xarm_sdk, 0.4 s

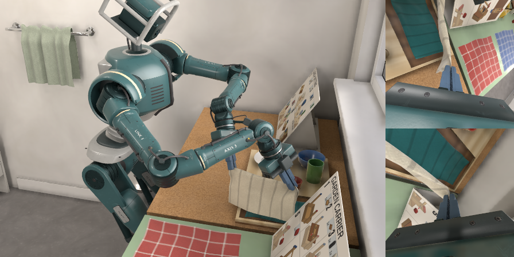R 632 -216 913, 52 7 -85, 55 73 40, 3. L 431 -161 910, 32 -51 -80, -50 -81 31, 2. Base. Camera 657 -1284 1616, -28 85 -45, 95 31 0
right.set_servo_cartesian([632.3, -215.6, 913.1, 155.1, 19.9, 134.2])
right.set_gripper_position(21)
left.set_servo_cartesian([431.3, -160.9, 909.7, 158.8, -30.9, -20.3])
left.set_gripper_position(17)
base.move(0.0, 0.0, 0.0)

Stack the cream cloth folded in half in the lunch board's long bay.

right.set_servo_cartesian([714.1, -203.3, 896.9, 157.0, 32.3, 141.7])
right.set_gripper_position(43)
left.set_servo_cartesian([504.8, -209.6, 898.4, 150.7, -30.8, -4.1])
left.set_gripper_position(0)
base.move(-0.1, -0.1, 0.0)
